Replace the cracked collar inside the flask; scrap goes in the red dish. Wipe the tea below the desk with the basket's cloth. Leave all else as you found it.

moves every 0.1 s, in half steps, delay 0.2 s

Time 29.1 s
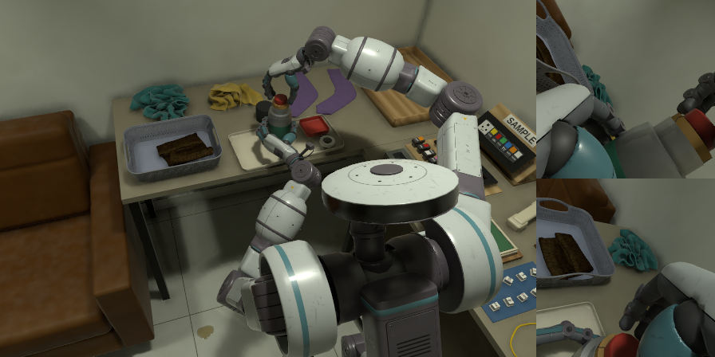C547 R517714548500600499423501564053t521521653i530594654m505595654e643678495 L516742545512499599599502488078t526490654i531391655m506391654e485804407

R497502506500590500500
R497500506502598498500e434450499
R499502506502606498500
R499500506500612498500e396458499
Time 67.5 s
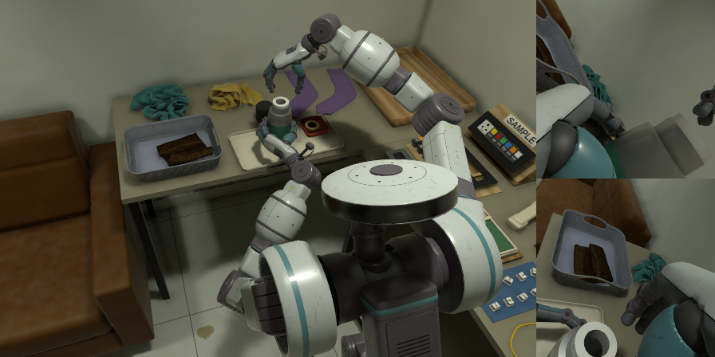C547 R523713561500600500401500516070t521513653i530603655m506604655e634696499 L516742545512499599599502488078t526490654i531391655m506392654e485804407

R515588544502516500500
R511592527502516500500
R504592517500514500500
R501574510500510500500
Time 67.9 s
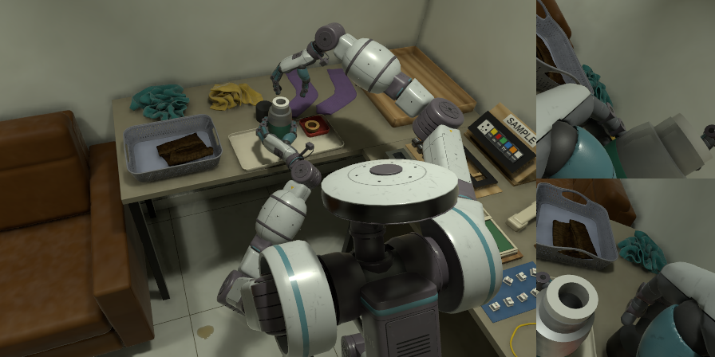C547 R527729571500600500404500527070t521513653i530603655m506604655e637703499 L516742545512499599599502488078t526490654i531391655m506392654e485804407

R499554506500506500500e510518497
R500528502502504500500
hold
R500502502
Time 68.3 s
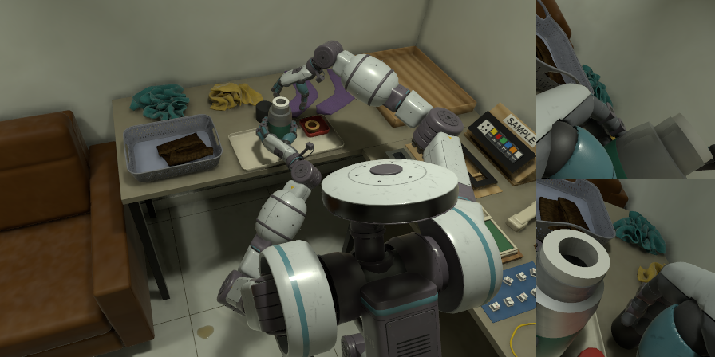C547 R527741572500600500405500532070t521513653i530603655m506604655e639708498 L516742545512499599599502488078t526490654i531391655m506392654e485804407

hold
R498506500
R491520491
R486536482498500500500
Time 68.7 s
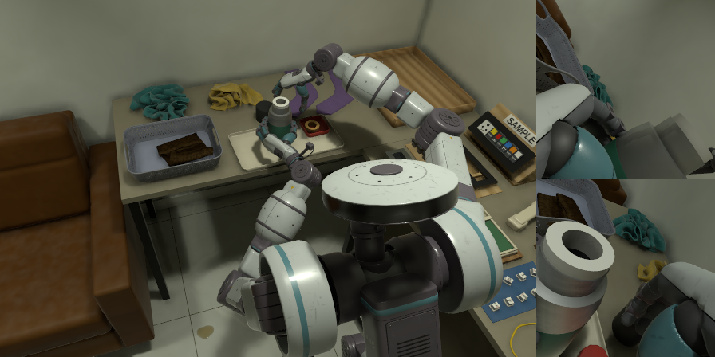C547 R527741572500600501405500532070t521513653i530603655m506604655e640708498 L516742545512499599599502488078t526490654i531391655m506392654e485804407

R488556485
R493566493t500503500i500499500m500498500
R498564498t500506500i500495500m500495500
R500550500t500509500i500492500m500491500e506518497
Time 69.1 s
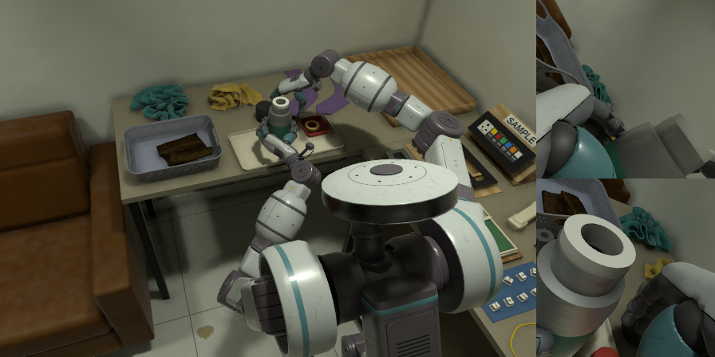C547 R525749568500600500405500532070t521513653i530603655m506604655e640713498 L516742545512499599599502488078t526490654i531391655m506392654e485804407

R500530502t500511500i500490500m500490500
Rt500510500i500490500m500489500
Rt500509500i500489500m500489500
Rt500509500i500489500m500489500
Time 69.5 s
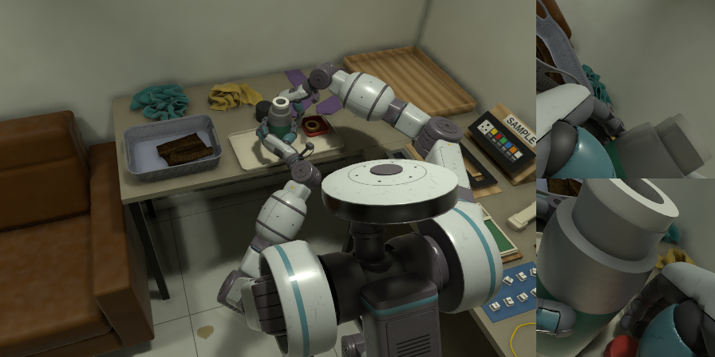C547 R525758568500600500405500532046t521525653i530592655m506591655e641716497 L516742545512499599599502488078t526490654i531391655m506392654e485804407

Rt500498500i500489500m500497500
Rt500503499i500497499m500499499
Rt501512497i500496498m500498498
Rt501516497i500496498m500497498
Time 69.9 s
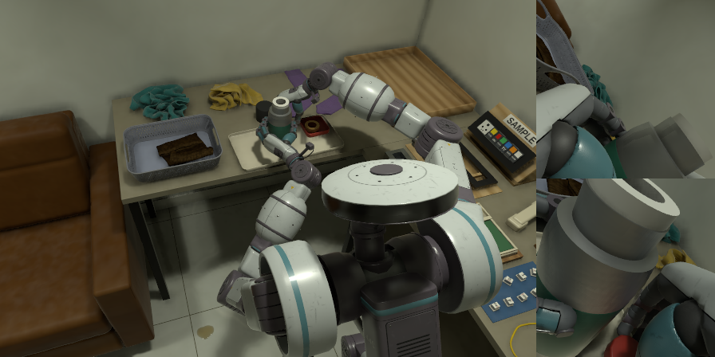C547 R525757568500600500405500532039t521525654i530583656m506585655e641716497 L516742545512499599599502488078t526490654i531391655m506392654e485804407

Rt501513498
Ri500492498m501494499
hold
hold
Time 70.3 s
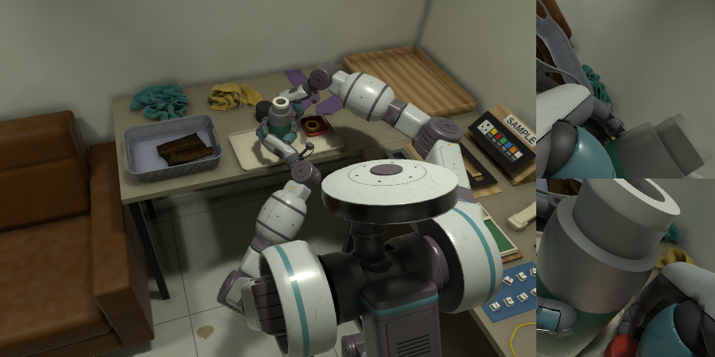C547 R525758568500600500405500532037t522528653i530585655m506586654e641716497 L516742545512499599599502488078t526490654i531391655m506392654e485804407

R500480502498496500500
R500454504498490500500
R498422504500480500500t500514497i499492498
R498406502500468500500e469456509
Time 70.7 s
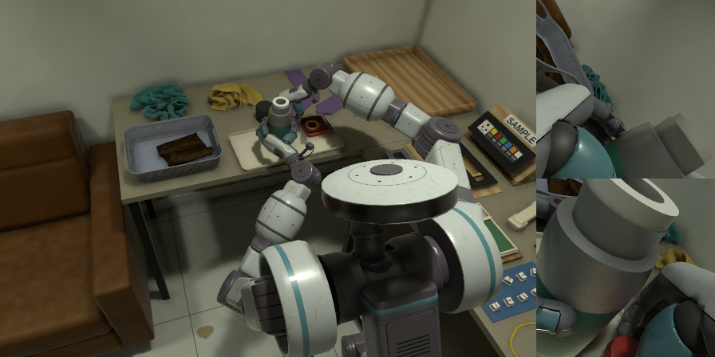C547 R525754568500600499405500530037t522528653i530585655m506585655e640714498 L516742545512499599599502488078t526490654i531391655m506392654e485804407

R498396502500462500500e461446510
R498394502500462500500t501516497i500490498m500494498
R496394498498462498500t501518497i500489498m500493498
R495392493498460498500t501518496
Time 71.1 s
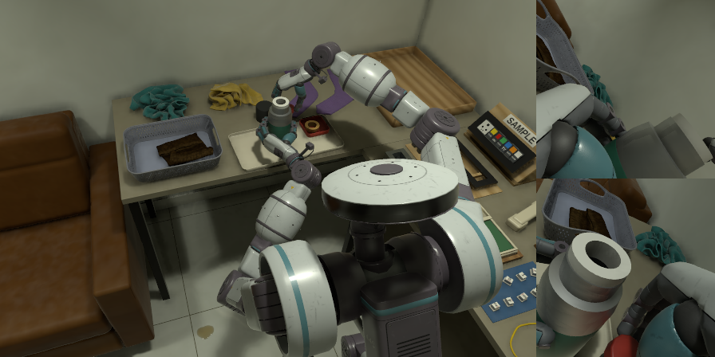C547 R525731568499600500400499504037t522528653i530585655m506585655e633705500 L516742545512499599599502488078t526490654i531391655m506392654e485804407

R492394485500460500500
R488400477500462500500e439436502
R482420462498464498500e450444497
R475444447498468498500
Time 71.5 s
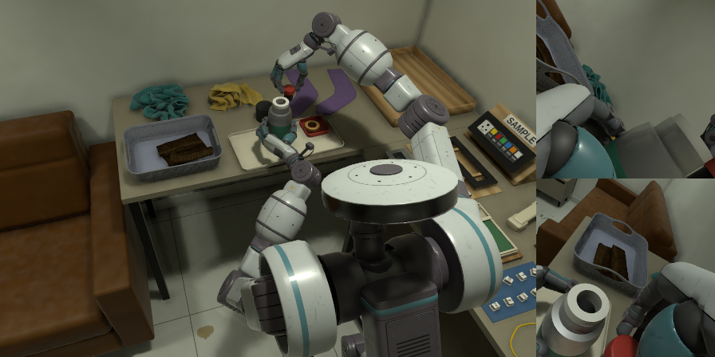C547 R524711565499600500402499479036t522528653i530585655m506585655e620693500 L516742545512499599599502488078t526490654i531391655m506392654e485804407

R471480435498470498500
R473502433500470498500
R479522453500478498500
R488532479498488500500
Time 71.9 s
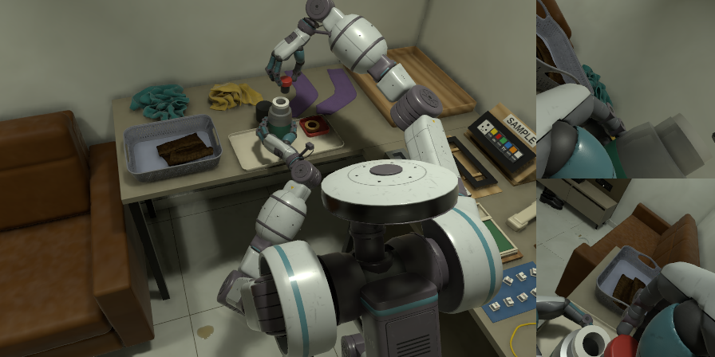C547 R519701553499600500410500456036t522528653i530585655m506585655e616690500 L516742545512499599599502488078t526490654i531391655m506392654e485804407

R496540496
R500540502e508518503
R500536504e510512501
R500532504
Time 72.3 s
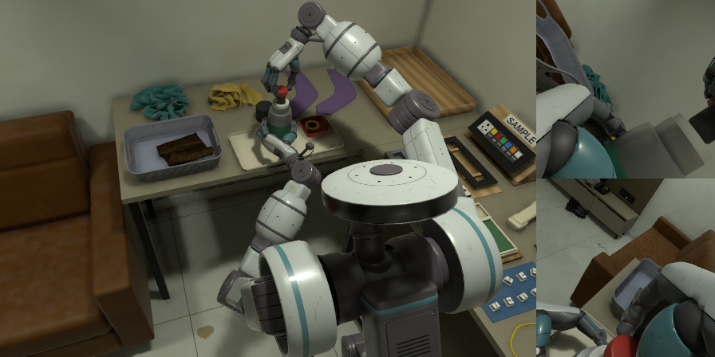C547 R517707548500600500414500449036t522528653i530585655m506585655e617695501 L516742545512499599599502488078t526490654i531391655m506392654e485804407

R500522504
hold
hold
R498506504500542498500t501513497i499492498m500495498
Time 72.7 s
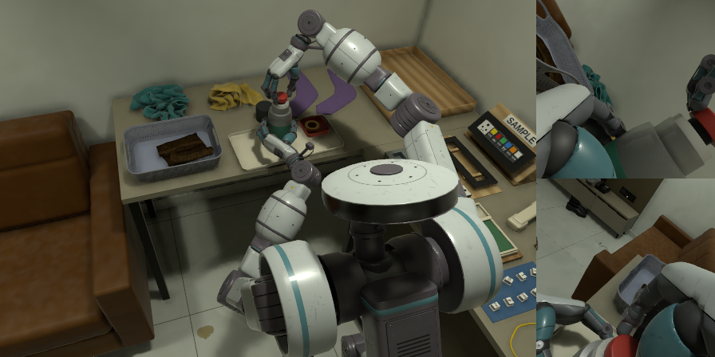C547 R517712548500600500414499449036t522528653i530585655m506585655e618696501 L516742545512499599599502488078t526490654i531391655m506392654e485804407

R498506504500584498500t500504499i500497499m500498499e591494496
R502504504500596502500t500501500i500500501m500500501e606482489
R499504506500592502500t499502500i500499500m501500500
R497504506500588502500t500507499i499494498m500497499
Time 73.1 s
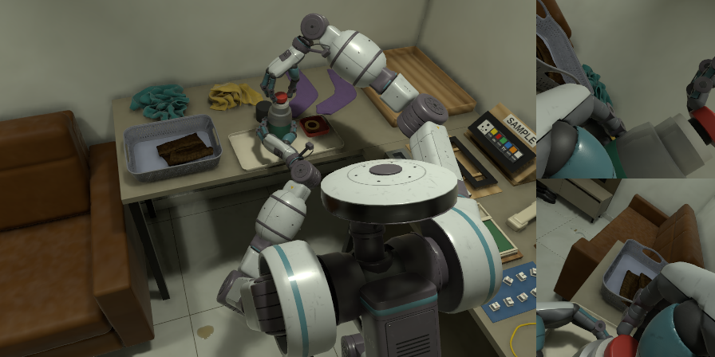C547 R517712548501600500401501484038t522527653i530585655m506586654e631695500 L516742545512499599599502488078t526490654i531391655m506391654e485804407

R498506504500588502500t500512498i499490497m500495498e550464487
R500504504502588502500t501515497i499490497m500495498
R499502506502586500500t501517496i499489497m500494498e513442489
R499504506502586500500t501518496i499488497
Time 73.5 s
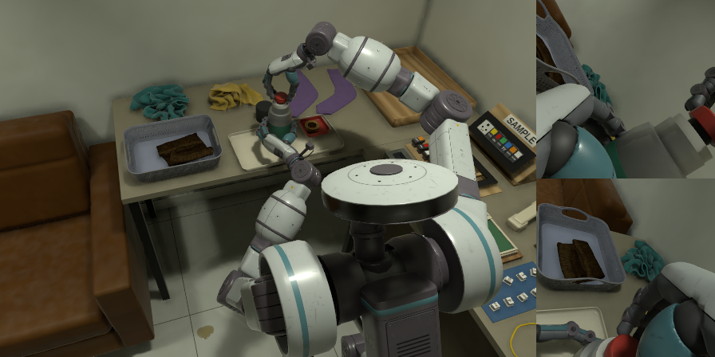C547 R516712548500600499412501547037t522528653i530585655m506586654e641688497 L516742545512499599599502488078t526490654i531391655m506392654e485803407

R501502506502586500500t501518496i499487497e476448495
R501502506500590500500m501494498 Le498504502
R501504506500598498500
R501504506500604498500
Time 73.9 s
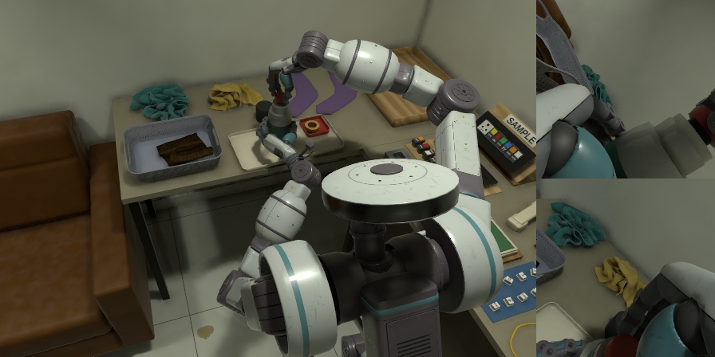C547 R516713549499600499464501593036t522528653i530585655m506585654e637677496 L516742545512499599599502488078t526490654i531392655m506392654e485804407

R501504506500610498500e397466501
R501504506500612498500e388452492
R502504504500612496500t500516497i500489498m500495499e378424477
R502502502500582496500t500507499i500495499m500498500e408432474
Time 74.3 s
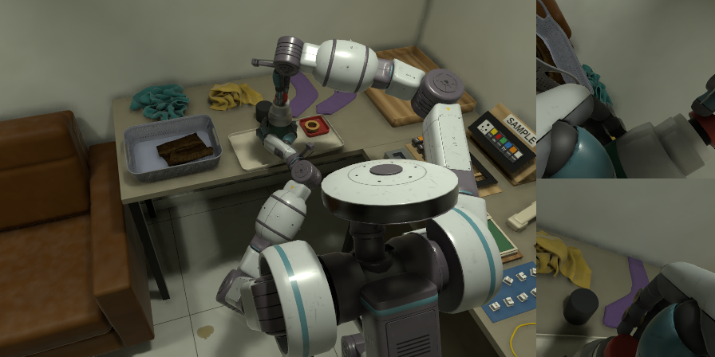C547 R517713550498600499541502591036t523528653i530585655m506585654e617669496 L516742545512499599599502488078t526490654i531392655m506392654e484803407

R500502502500538496500t501500500i499500500m500501500
R500502502500478498500t500499500i499501500
R498504502500422500500e576494502
R498502500500392500500t499499500i500501500m500501500
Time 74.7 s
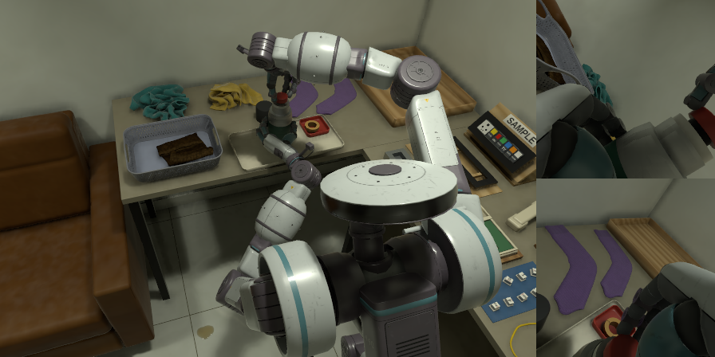C547 R516713550500600500566500575039t524526653i530586655m506586654e607661493 L516742545512499599599502488078t526490654i531392655m506392654e484803407

R498500500500384500500t499499500i500502500m500502500e618518503
R496502500500386502500t499495500i500507500m500506500
R498502500500388504500t499494499i500508499m500507500e604542501
R498502500500396504500t499496499i500505499
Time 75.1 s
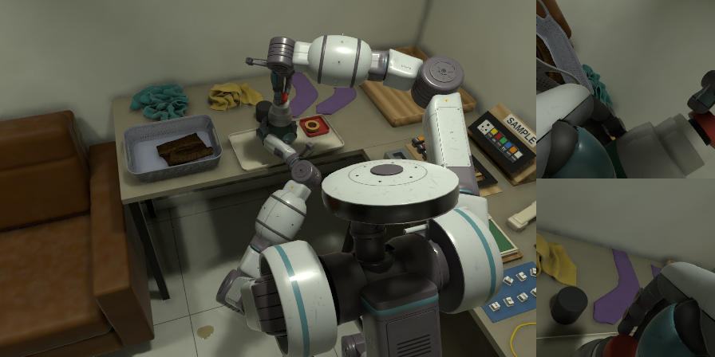C547 R516713549502600499494501600045t523524654i530590655m506589654e629663494 L516742545512499599599502488078t526490654i531392655m506392654e484804407

R500498500500406504500t499500500i500502500
R498500500500412504500m500501500e546554505
R498500502500414504500
R498500502500414504500
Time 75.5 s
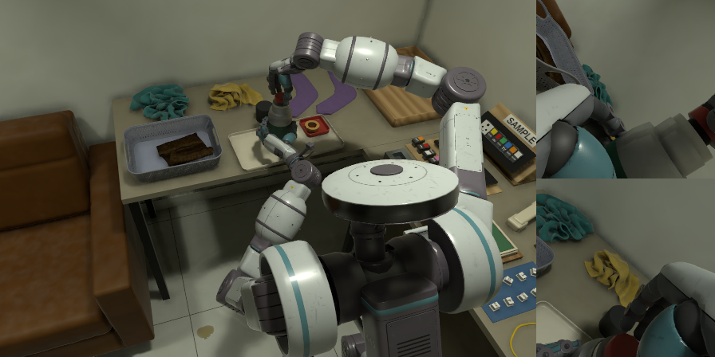C547 R516713548502600500438501578054t522521653i530595655m506594654e642673494 L516742545512499599599502488078t526490654i531392655m506392654e484804407

R500502502500416504500
R500502502500414502500e461590522
R500500502500410502500e425614528
R500506504498404502500t500504500i500496500m500497500e399602523
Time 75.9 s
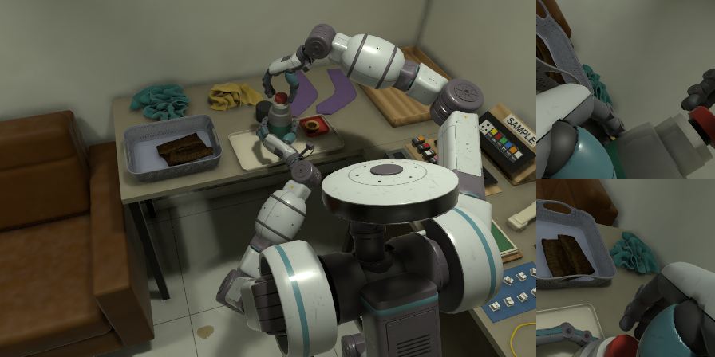C547 R516713548501600500404501529053t522521653i530595655m506594654e639687497 L516742545512499599599502488078t526490654i531392655m506392654e484803407

R500506504498400500500t500505500i500493500m500493500
R500502502500412500500t500505500m500495500 L498514502
R498498502500448500500t500504500i500494500m500495500
R498500504500482500500t500502500i500498500m500499500
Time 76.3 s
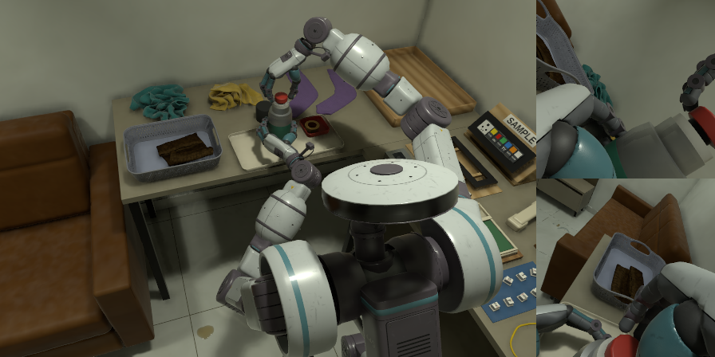C547 R517713548500600500411500455044t522525653i530589655m506589654e619699501 L516742545512499599599502488078t526490654i531392655m506392654e484803407

Rt500515497i500491498m500496499
R498502504500516500500t502530492i500483495m500492497
R496502504500556500500t503537488i500478493m500489496
R498500504500590500500t502529492i500483495m500492498e603484493
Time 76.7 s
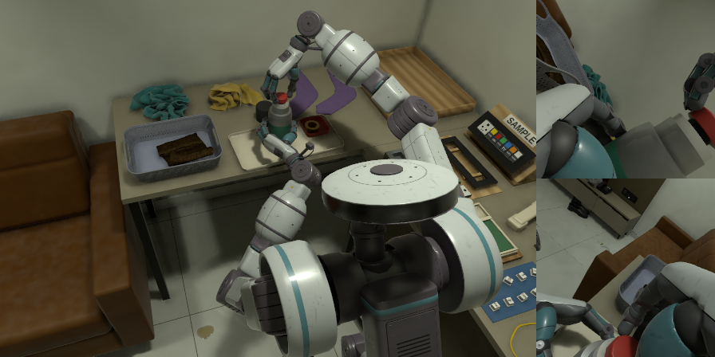C547 R517713548500600499414500449037t522528653i530585654m506586654e617699501 L516742545512499599599502488078t526490654i531392655m506392654e484803407

R500502504500598502500t502529492i499481495m501490498e606464489
R498502504502594502500t502528492i499482495
R495500506502588502500t502526493i499484496m500492498
R497500506502586502500t501522495i499487497m500493498
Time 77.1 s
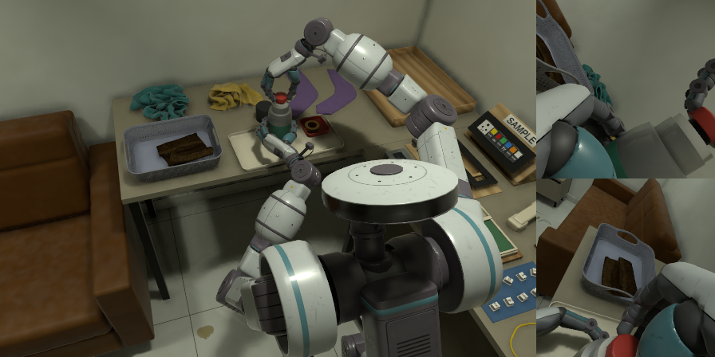C547 R517713548501600499400501508036t522529653i530584654m506586654e636694499 L516742545512499599599502488078t526490654i531392655m506392654e484804407

R499500506500584502500t501518496i499490497m500494498e521448490
R500500504500584500500t500516497i500491498m500495499
R497500506500586500500t500514497i500492498m500496499e487444495
R499502506500590500500t500513497
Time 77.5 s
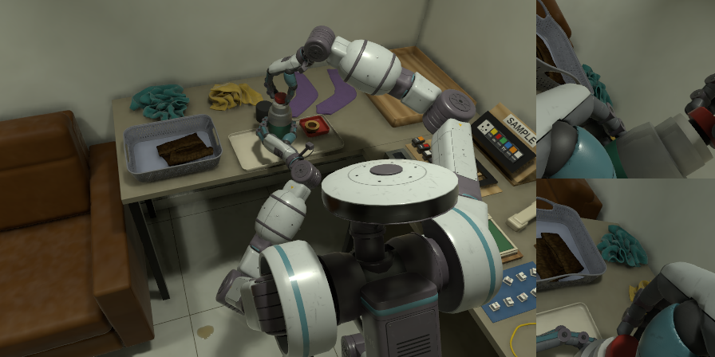C547 R516713548500600499424501565036t523528653i530584654m506586654e641686497 L516742546512499599599502488078t526490654i531392655m506392654e484803407

R499502506500596498500i499493498
R500502504500602498500e425458502
R500502504500608498500t500515497i499491498
R502502504500612498500t500517496i500489497m501495498e390452496
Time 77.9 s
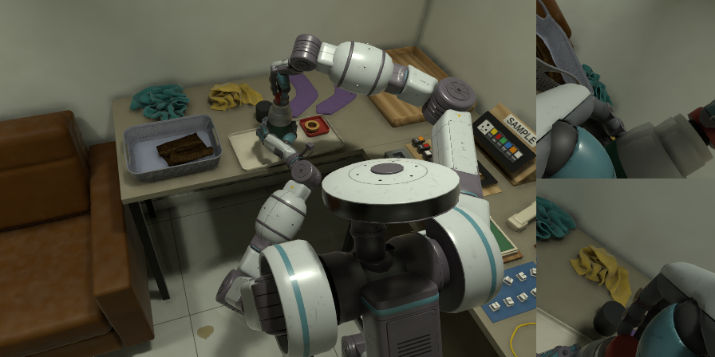C547 R516713549499600499481501598037t523528653i530585654m505586654e630677497 L516742545512499599599502488078t526490654i531392655m506392654e484803407

R500502504498614496500t500518496i500488497m501494498e384420479
R500502502498600496500t500512497i500493498m500496499e389406468
R500500502500560496500t500503500i499499500m500499500e431434472
R502500502500510498500t500499500i499501500m500501500e483466486
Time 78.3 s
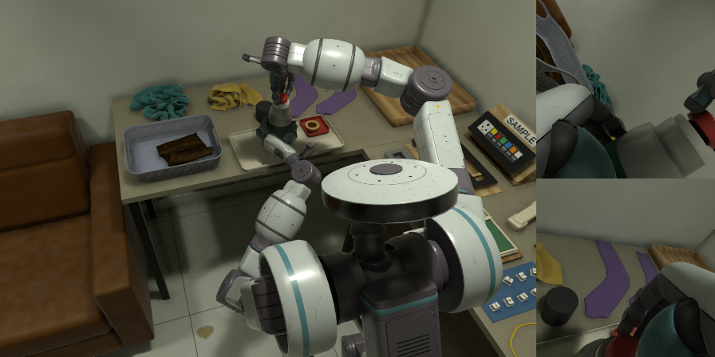C547 R516713550499600499558501581036t523528653i530584654m506586654e608663494 L516742545512499599599502488078t526490654i531392655m506392654e484803407

R502500502498450500500m500501500
R500500500498406500500i500501500m500501500e598496502
R498502500500386502500t499500500i500501500m500501500
R498502500500384502500t499497500i500504500m500504500e620526503
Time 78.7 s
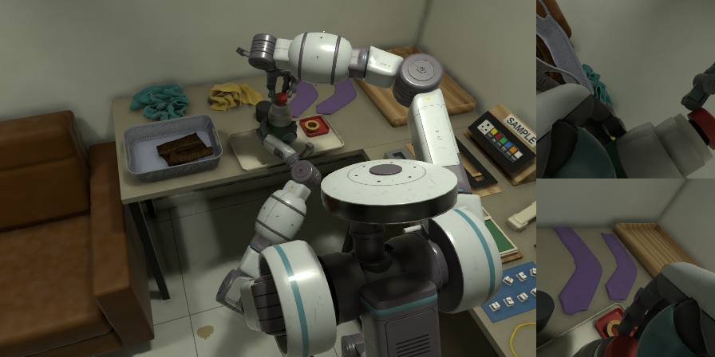C547 R516713550501600499553500585040t524526653i530586654m506587654e615659493 L516742545512499599599502488078t526490654i531392655m506392654e484803407

R498506500500388502500t498494500i500507500m500507500
R498502500500392504500t498494499e596548502
R498502500500400504500t498498499
R500500500500408504500t499500500e554548504
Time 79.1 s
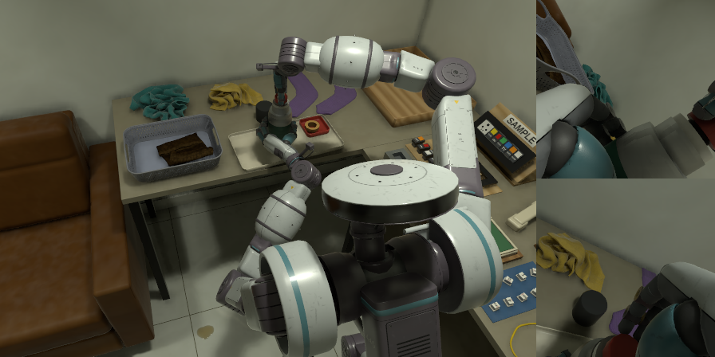C547 R516713549502600500475501597050t523522653i530592654m506592654e636665493 L516742545512499599599502488078t526490654i531392655m506392654e484804407

R498502500498414504500i500501500
R498500502498416504500t500501500
R498504502498416504500t500501500
R500502504500416504500e476584522
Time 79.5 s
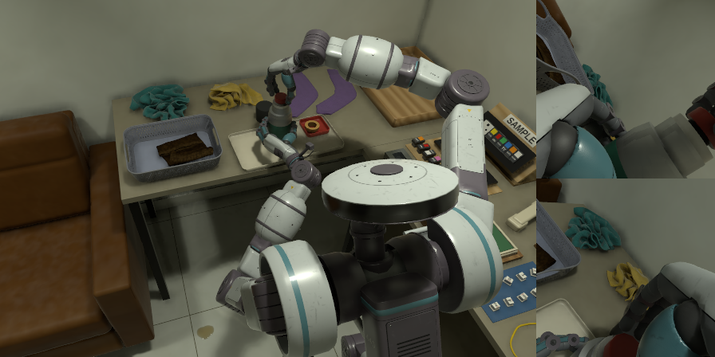C547 R516713548502600500421501562053t521521653i530594654m506594654e643676495 L516742545512499599599502488078t526490654i531392655m506392654e484803407

R500502502500412502500e449608525
R500504502498408502500t500501500i500499500m500499500e413614527
R500508504498402502500t500505500i500495500m500495500e395580519
R500508504498400500500t500508500i500492500
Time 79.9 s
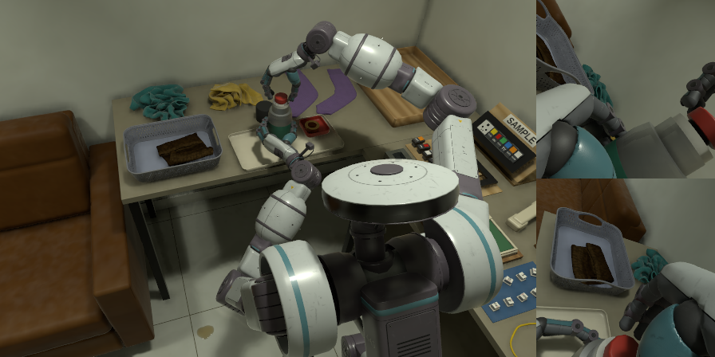C547 R517713548501600500400501504053t521521653i530595654m506594654e633695499 L516742545512499599599502488078t526490654i531392655m506392654e484803407

R500502502500428500500t500504500i500496500m500495500
Rt500499500i500496500m500495500
Rt499499500i500500501m500499500
Rt500509498i500495499m500499499
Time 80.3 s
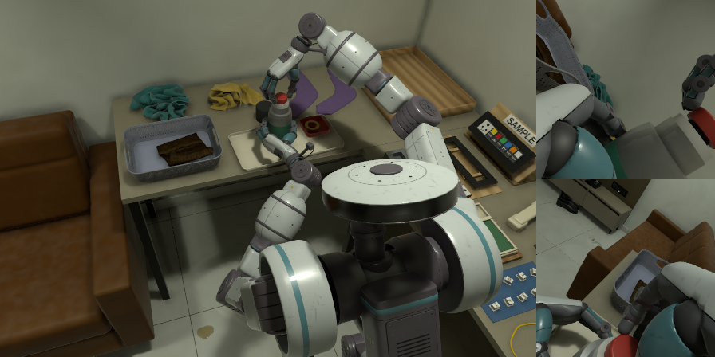C547 R517713548500600500414500449042t522526653i530588654m506588654e617699501 L516742545512499599599502488078t526490654i531392655m506392654e484803407

Rt502528494i500484496m500493498
Rt504542486i500474491m501487496
R498502504500514500500t504541486i499474492m501487496
R496502504500552500500t503539487i499475492m501487496e561504496
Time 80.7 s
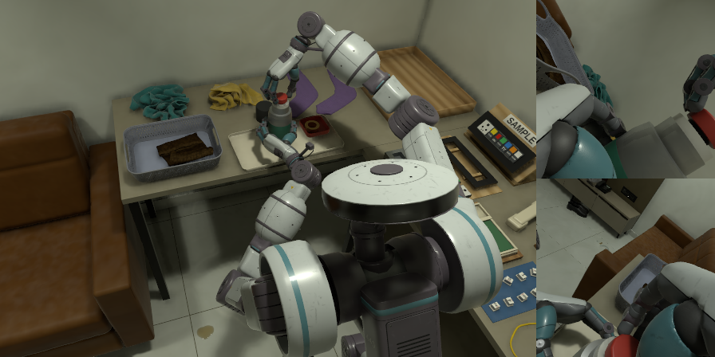C547 R517713548500600500414500449035t522529653i530584654m506586654e617699501 L516742545512499599599502488078t526490654i531392655m506392654e484803407

R496502504500586500500t503534489i499479493m500488496e593492494
R498502504500596502500t502529491i499482495m500490497
R498502504500594504500t502524494i499486496m500493498e582480489
R497502506502590504500t501519495i499489497m500494498
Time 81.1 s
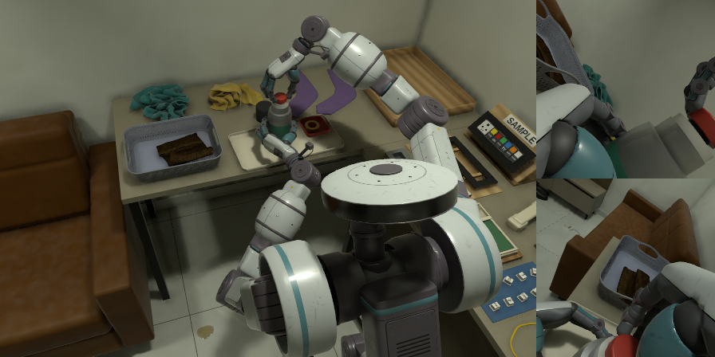C547 R517713548501600499400501497035t522529653i530584654m506586654e631697500 L516742545512499599599502488078t526490654i531392655m506392654e484803407

R497502506502586502500t501516497i499491498m500495499
R497502506500584502500t500513497i499492498m501496499e523450490
R497502506500586500500t500515497
R500502504500588500500t501516497i500491498m501495499e484446496
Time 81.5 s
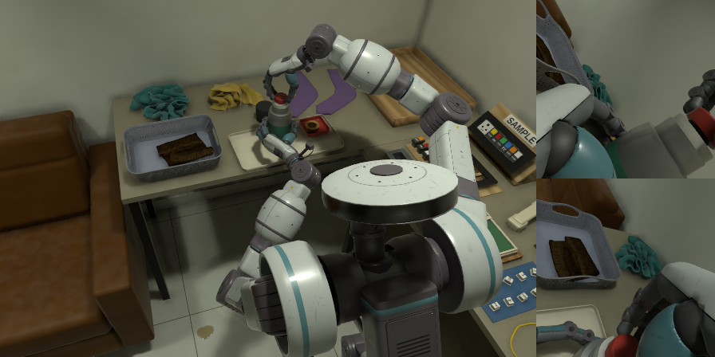C547 R516713548500600499418501558037t522528653i530585654m505586654e641690498 L516742546512499599599502488078t526490654i531392655m506392654e484803407

R499502506500592500500t501518496i500489497
R499502506500598500500t501518496m500494498
R499502506500602498500e423458504 Le502504498
R499502506500608498500
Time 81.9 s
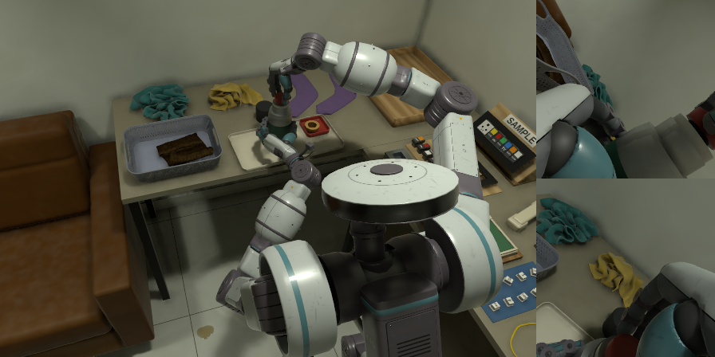C547 R516714549499600499463501593036t522529653i531585654m506586654e634681497 L516742546512499599599502488078t526490654i531392655m506392654e484803407

R500502504500612498500e394456497
R500504504500612498500e385420482
R502502502500600496500t500512498i499493499m500496499e393406470
R502500502500562496500t500503500i500498500m500499500e428432474
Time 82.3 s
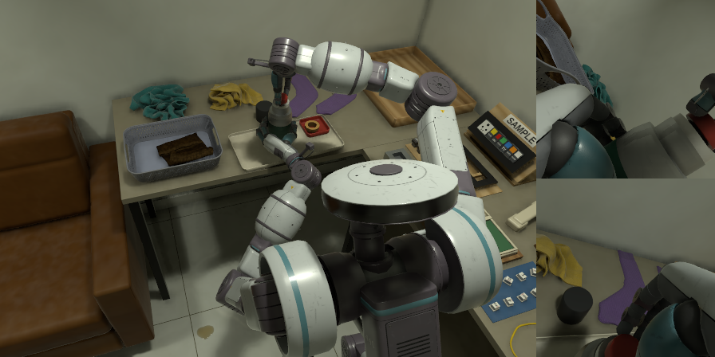C547 R516714550498600499541501591036t522529653i531584654m506586654e614670496 L516742545512499599599502488078t526490654i531392655m506392654e484804407

R502500502498510498500t500499500i500501500m500501500e486456482
R502502502498448500500e549468491
R500502500500404500500i500501500m500501500e596500504
R498502498500386500500t499500500i500501500m500502500
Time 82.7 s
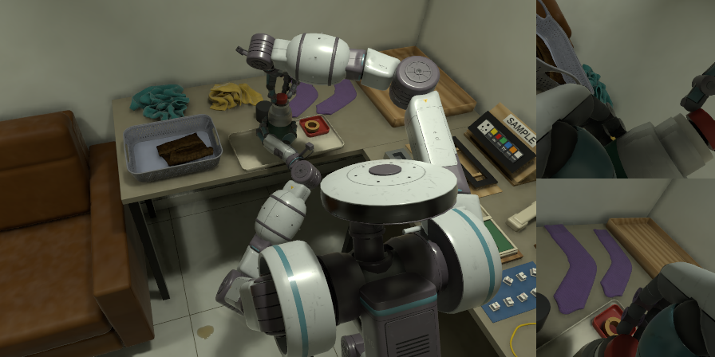C547 R516714550500600499560500580040t523526653i531586654m506587654e609658492 L516742545512499599599502488078t526490654i531392655m506392654e484803407

R498504500500384502500t499497500i500504500m500504500e622538507
R498502500500388504500t498494500i500508500m500506500
R498502500500392504500i499507500m500505500e596550502
R498502500500400504500t499498500
